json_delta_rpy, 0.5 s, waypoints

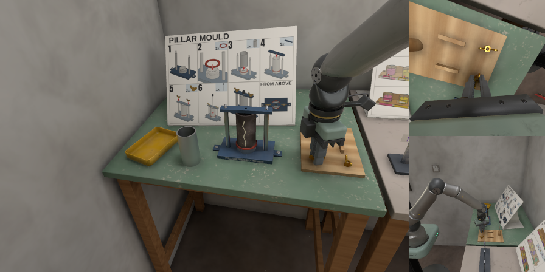R 544 132 25, 0 0 -100, -92 -39 0, 12. Camera 8 213 460, 77 30 -57, 29 -95 -11

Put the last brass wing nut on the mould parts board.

{"arm": {"position": {"x": -0.3, "y": 0.0, "z": -0.4}, "grip": 0.21}}
